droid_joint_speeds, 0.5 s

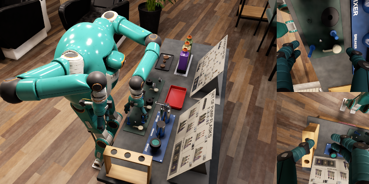R joints 99 121 -78 126 -67 94 102, 269 -434 1092, 0 0 -100, -26 97 0, 36, tips 0 -27 145, 12 26 147, -12 26 147. L joints 99 4 -84 80 -91 79 79, 328 -172 884, -1 0 -100, 96 -29 0, 105, tips 0 63 148, 12 -60 149, -12 -60 149. Torso joints 483. Base. Camera 605 -985 1866, -23 69 -69, 95 31 0

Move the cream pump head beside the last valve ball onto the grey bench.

[0.00, 0.00, 0.00, 0.00, 0.00, 0.00, 0.00, 0.72, 0.000, 0.000, 0.000, 0.000, 0.000, 0.000, 0.000, 0.000, 0.000, 0.00, -0.01, 0.00, -0.02, 0.00, 0.00, -0.18, 0.06, 0.000, -0.013, -0.001, 0.000, 0.009, -0.001, 0.000, 0.009, -0.001, 0.000, 0.000, 0.000, 0.000]
